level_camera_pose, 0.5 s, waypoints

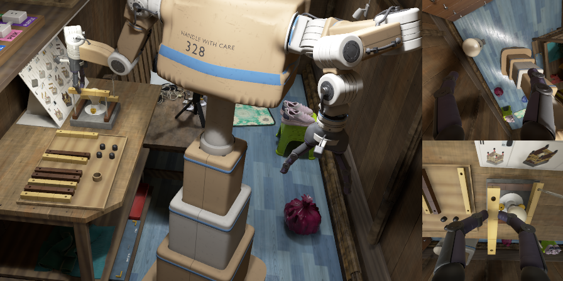R -473 933 1646, 3 100 0, 7 0 100, 13, tips 0 -15 145, 0 15 146. L 289 646 794, 0 100 0, -91 0 41, 126, tips 0 75 146, 0 -74 147. Base. Camera 1113, 4 57 82, 100 -7 0
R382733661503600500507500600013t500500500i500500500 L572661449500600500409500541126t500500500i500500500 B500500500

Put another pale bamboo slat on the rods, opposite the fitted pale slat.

R382752661503600500507500600000t500523488i500466481
